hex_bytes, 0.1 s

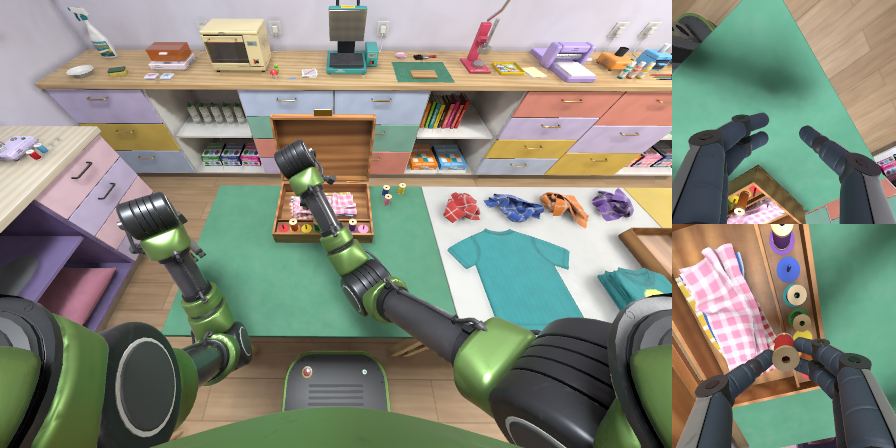R -80 586 495, 2 100 -4, -16 -3 -99, 17, tips 0 -17 144, 12 19 146, -12 15 146. L -402 571 308, 0 100 0, -74 0 67, 33, tips 0 26 145, 12 -25 146, -12 -24 146. Base. Head 0 55. Camera 1533, 0 82 57, 100 0 0

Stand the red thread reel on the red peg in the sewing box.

7138648037DE7EE7CCFCF800800800800800800800800800800800800800800800BC0800800800800800800800800800800800800800800
